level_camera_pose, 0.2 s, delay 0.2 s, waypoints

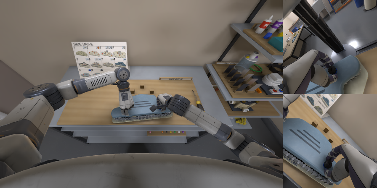R 120 568 309, 0 100 0, -19 0 98, 29, tips 13 24 124, 24 67 125, 6 69 126, -10 42 57, -22 42 51. L -98 569 287, 0 100 0, -19 0 98, 29, tips 20 -25 125, 24 -69 126, 6 -68 125, -10 -42 56, -22 -42 51. Base. Head 0 54. Camera 675, 0 81 58, 100 0 0
R530642327500600500481500598029t500500500i500500500m500500500r500500500l500500500 L476642322500600500481500598029t500500500i500500500m500500500r500500500l500500500 B500500500 E500500

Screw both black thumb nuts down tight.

R530642327501600499419501559035t502498500i499504499m500502499r500498508l501498506 L475642322499600499419500559034t496502500i500498500m501497500r500502507l501503506 E499500
